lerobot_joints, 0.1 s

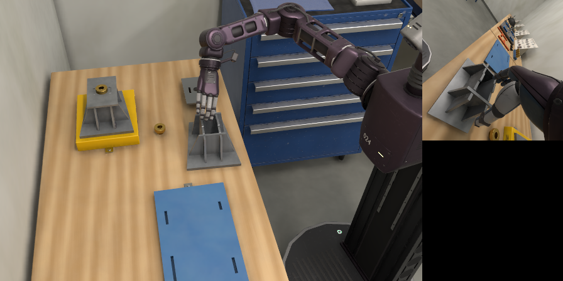R joints 116 79 -117 90 129 -65 -75, 461 -350 120, 18 -1 -98, 28 96 4, 81, tips 12 -10 103, 18 89 104, 3 90 105, -11 88 103, -24 85 88. Torso joints 610. Base. Camera 841 632 1041, -26 -65 -71, -93 36 2
{"j1.pos": 115.8, "j2.pos": 78.8, "j3.pos": -116.5, "j4.pos": 90.0, "j5.pos": 128.7, "j6.pos": -65.2, "j7.pos": -74.9, "grip.pos": 100, "thumb_x.pos": 12.2, "thumb_y.pos": -9.8, "thumb_z.pos": 102.8, "index_x.pos": 18.2, "index_y.pos": 89.1, "index_z.pos": 104.2, "middle_x.pos": 3.2, "middle_y.pos": 89.7, "middle_z.pos": 105.2, "ring_x.pos": -10.6, "ring_y.pos": 88.4, "ring_z.pos": 102.6, "little_x.pos": -23.9, "little_y.pos": 84.5, "little_z.pos": 87.6, "t1.pos": 610.2, "forward.pos": 0.0, "left.pos": 0.0, "turn_left.pos": 0.0}

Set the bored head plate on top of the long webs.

{"j1.pos": 116.6, "j2.pos": 80.4, "j3.pos": -116.0, "j4.pos": 90.4, "j5.pos": 127.9, "j6.pos": -64.6, "j7.pos": -72.1, "grip.pos": 75, "thumb_x.pos": 12.2, "thumb_y.pos": 8.2, "thumb_z.pos": 104.8, "index_x.pos": 17.2, "index_y.pos": 74.1, "index_z.pos": 105.2, "middle_x.pos": 3.2, "middle_y.pos": 77.7, "middle_z.pos": 105.2, "ring_x.pos": -10.6, "ring_y.pos": 77.4, "ring_z.pos": 102.6, "little_x.pos": -23.0, "little_y.pos": 78.3, "little_z.pos": 90.8, "t1.pos": 610.2, "forward.pos": 0.0, "left.pos": 0.2, "turn_left.pos": 0.0}
